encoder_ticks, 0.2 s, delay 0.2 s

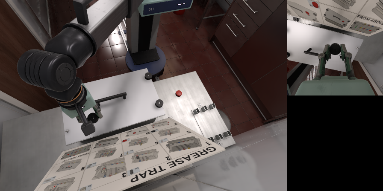R joints 38 101 207 207 9 -97 -52, 762 -506 301, 14 8 -99, 27 -96 -3, 32. Torso joints 589. Camera 931 -418 767, -38 19 -91, 32 95 6
2476,3200,207,207,2145,942,1456,32,589

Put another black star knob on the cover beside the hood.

2542,3167,233,233,2170,949,1168,23,589
